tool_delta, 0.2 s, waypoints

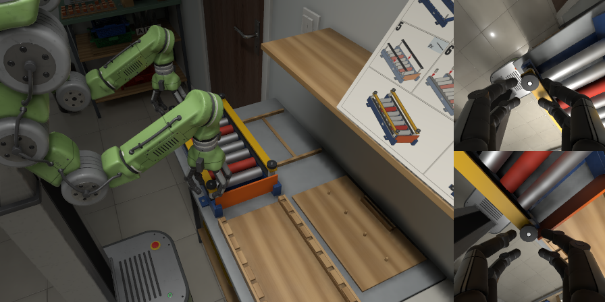R -80 688 594, -2 100 -7, 95 0 -30, 39, tips 18 -28 147, 18 27 147, -18 23 145, -18 -23 145. L -232 688 964, -2 100 -7, 98 1 -20, 39, tips 19 28 147, 18 -27 147, -18 -23 145, -18 24 146. Base. Camera 799, -3 68 73, 100 5 0

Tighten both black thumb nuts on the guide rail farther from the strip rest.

R501504499498500476499t500500500i500500500m500504501r500496501 L501504499498500475499t500500500i500499500m500496501r500502501 B500500500
